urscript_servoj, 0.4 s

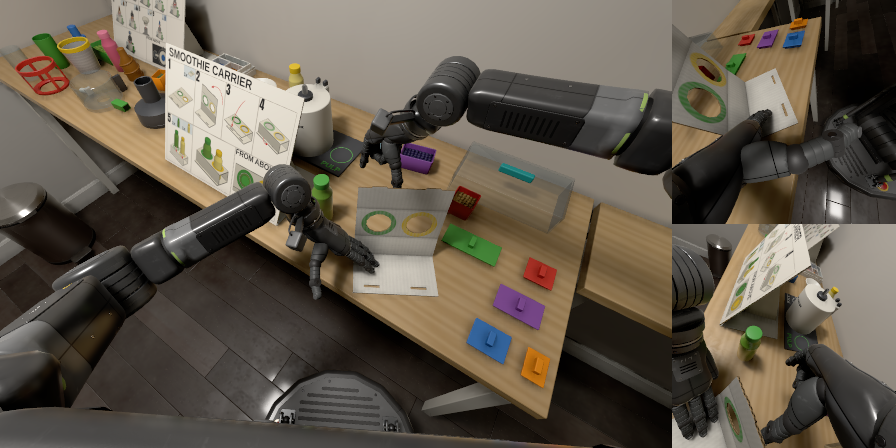R joints 93 31 -98 91 83 -55 29, 514 -55 163, -19 -1 -98, 79 59 -16, 69, tips 15 -11 123, 16 102 125, 6 43 74, -10 40 66, -21 40 59. L joints 45 26 -60 95 70 -81 -22, 366 48 12, -26 20 -94, -11 96 24, 96, tips 112 -17 71, 27 -145 95, 9 -159 94, -14 -150 91, -23 -33 62. Torso joints 306. Base. Camera 79 5 606, 57 4 -82, 6 -100 0
servoj([1.6230, 0.5464, -1.7126, 1.5944, 1.4530, -0.9588, 0.5034]) # right
rq_move(73) # right
set_thumb([0.015, -0.011, 0.123]) # right
set_index([0.016, 0.102, 0.125]) # right
set_middle([0.006, 0.043, 0.074]) # right
set_ring([-0.010, 0.040, 0.066]) # right
set_little([-0.021, 0.040, 0.059]) # right
servoj([0.7871, 0.4524, -1.0456, 1.6630, 1.2227, -1.4222, -0.3899]) # left
rq_move(0) # left
set_thumb([0.112, -0.017, 0.071]) # left
set_index([0.027, -0.145, 0.095]) # left
set_middle([0.009, -0.159, 0.094]) # left
set_ring([-0.014, -0.150, 0.091]) # left
set_little([-0.023, -0.033, 0.062]) # left
set_torso([0.306])
set_base([0.000, 0.000, 0.0000])

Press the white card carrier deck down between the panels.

servoj([1.6760, 0.5619, -1.7591, 1.7615, 1.3486, -1.1310, 0.9586]) # right
rq_move(67) # right
set_thumb([0.017, -0.013, 0.122]) # right
set_index([0.016, 0.106, 0.123]) # right
set_middle([0.006, 0.043, 0.073]) # right
servoj([0.8021, 0.4308, -1.0744, 1.6315, 1.2004, -1.4610, -0.3598]) # left
set_index([0.027, -0.144, 0.096]) # left
set_middle([0.005, -0.153, 0.102]) # left
set_ring([-0.018, -0.144, 0.097]) # left
set_little([-0.023, -0.033, 0.063]) # left
